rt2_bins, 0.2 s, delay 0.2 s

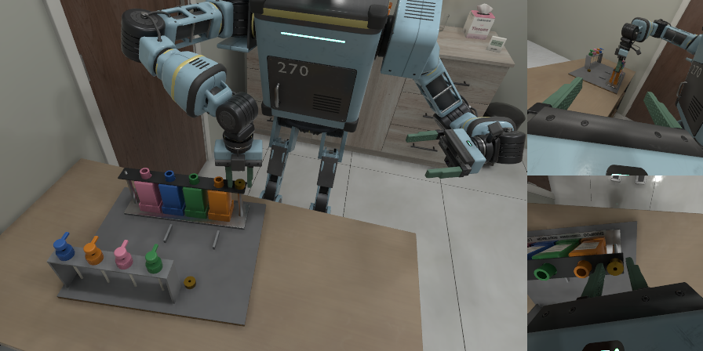R 460 -91 949, 0 1 -100, -31 95 1, 38. L 331 323 1052, 38 -92 -7, -92 -39 8, 110. Base. Camera 1041 139 1560, -70 -20 -69, -30 95 3

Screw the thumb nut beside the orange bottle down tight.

0 128 128 129 128 128 177 166 128 128 128 128 128 128 0 128 128 128
